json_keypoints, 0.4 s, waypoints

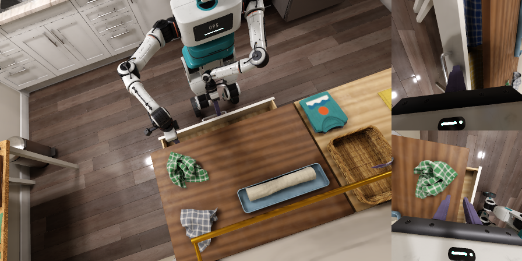R 555 -364 985, 0 0 -100, -100 0 0, 40. L 417 -86 747, 66 0 -75, 75 0 66, 0. Base. Camera 947 -236 1976, -37 -2 -93, 31 94 -14
{"right": {"points": [554.6, -364.1, 1104.6, 585.2, -364.2, 984.7, 525.0, -364.3, 984.5]}, "left": {"points": [338.4, -86.4, 837.3, 424.9, -86.4, 753.6, 409.8, -86.4, 740.4]}, "base": [0.0, 0.0, 0.000]}

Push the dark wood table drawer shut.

{"right": {"points": [555.6, -364.2, 1103.8, 586.0, -364.2, 983.9, 525.8, -364.3, 983.7]}, "left": {"points": [347.2, -84.9, 835.7, 435.3, -84.5, 753.6, 420.2, -84.5, 739.8]}, "base": [1.9, 0.0, 0.000]}
